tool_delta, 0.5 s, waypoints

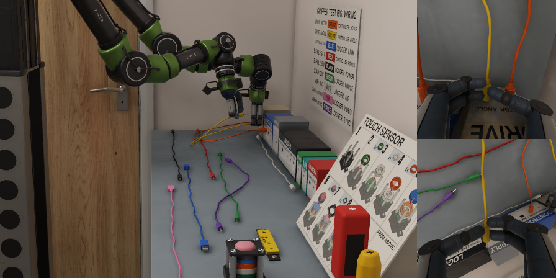R 100 394 1934, 30 93 23, 13 -28 95, 4, tips 0 -11 126, 12 9 129, -12 10 130. L 179 481 2215, -4 100 -1, -2 1 100, 2, tips 0 10 126, 12 -8 130, -12 -10 131. Base. Camera 527, 0 23 97, 100 -1 0

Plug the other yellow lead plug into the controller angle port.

R500500500500500500496t500510494i500492496m500491495 L487500497500500500498t500491494i500509495m500509494 B500500500
